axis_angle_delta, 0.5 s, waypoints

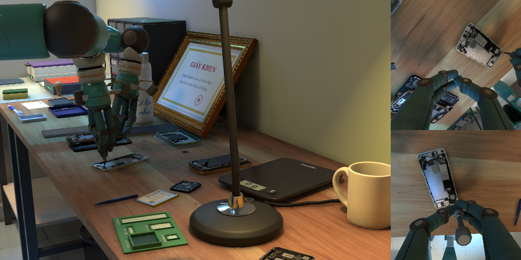R 502 -106 61, 7 -8 -99, 8 -99 8, 3, tips 0 -10 144, 12 8 146, -12 12 145. L 581 20 56, -28 -12 -95, -70 -65 29, 0, tips 0 4 145, 12 -4 146, -12 -5 146. Base. Camera 172 -1256 391, 43 87 -25, 90 -45 -2

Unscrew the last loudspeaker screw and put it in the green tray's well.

right position: 0.0 0.0 0.2; rotation: 0.76 0.65 0.00 0.1; gripper: 0.0; thumb: 0.0 2.0 -1.1; index: 0.0 -0.9 -0.4; middle: 0.0 -2.1 -1.0
left position: 0.0 0.0 0.0; thumb: 0.0 -0.2 -0.1; index: 0.0 0.1 -0.1; middle: 0.0 0.1 0.0
base: 0.0 0.0 0.0
